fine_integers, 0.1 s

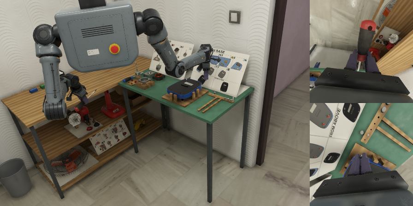R 383 -627 131, 0 0 -100, -97 23 0, 8. L 311 224 144, 37 -11 -92, 67 72 18, 27. Base. Camera -1210 -113 933, 86 -7 -51, -14 -98 -11
38265,-62662,13133,19401,-24636,25,789,31148,22371,14354,10547,25382,573,2662,0,0,0

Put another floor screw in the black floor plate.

39740,-60638,13149,24568,-19583,-62,0,31141,22384,14380,10543,25380,572,0,-9,8,-1
